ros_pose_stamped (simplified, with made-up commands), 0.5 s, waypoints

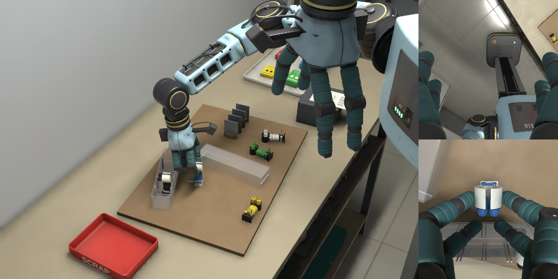R 452 -390 68, -17 8 -98, 40 92 1, 24, tips 19 -20 131, 19 21 131, -19 15 130, -19 -15 130. L 462 197 634, 0 0 -100, 0 -100 0, 112, tips 19 66 131, 19 -66 131, -19 -66 131, -19 66 131. Base. Camera 766 705 1040, -25 -75 -61, -95 32 0
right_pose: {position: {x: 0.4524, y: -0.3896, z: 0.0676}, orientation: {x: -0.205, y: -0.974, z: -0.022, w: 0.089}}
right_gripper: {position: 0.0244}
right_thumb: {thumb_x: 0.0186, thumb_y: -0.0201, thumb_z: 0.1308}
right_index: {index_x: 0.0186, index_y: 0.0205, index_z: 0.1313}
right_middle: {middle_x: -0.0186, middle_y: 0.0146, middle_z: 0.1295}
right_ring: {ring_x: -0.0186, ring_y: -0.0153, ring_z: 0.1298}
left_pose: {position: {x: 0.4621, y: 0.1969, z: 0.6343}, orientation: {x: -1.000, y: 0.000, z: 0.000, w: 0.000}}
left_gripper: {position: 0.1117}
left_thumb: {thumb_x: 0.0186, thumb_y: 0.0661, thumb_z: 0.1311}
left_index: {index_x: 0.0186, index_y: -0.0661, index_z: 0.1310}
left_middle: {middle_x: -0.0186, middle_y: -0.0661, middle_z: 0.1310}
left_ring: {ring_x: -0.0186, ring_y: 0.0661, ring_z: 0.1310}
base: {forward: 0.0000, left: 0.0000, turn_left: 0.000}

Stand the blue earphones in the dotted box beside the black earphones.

right_pose: {position: {x: 0.4522, y: -0.3897, z: 0.0647}, orientation: {x: -0.205, y: -0.974, z: -0.022, w: 0.089}}
right_gripper: {position: 0.0314}
right_thumb: {thumb_x: 0.0186, thumb_y: -0.0226, thumb_z: 0.1308}
right_index: {index_x: 0.0186, index_y: 0.0246, index_z: 0.1313}
right_middle: {middle_x: -0.0186, middle_y: 0.0218, middle_z: 0.1306}
right_ring: {ring_x: -0.0186, ring_y: -0.0213, ring_z: 0.1304}
left_pose: {position: {x: 0.4625, y: 0.1966, z: 0.6342}, orientation: {x: -1.000, y: 0.000, z: 0.000, w: 0.000}}
base: {forward: 0.0002, left: -0.0001, turn_left: 0.000}
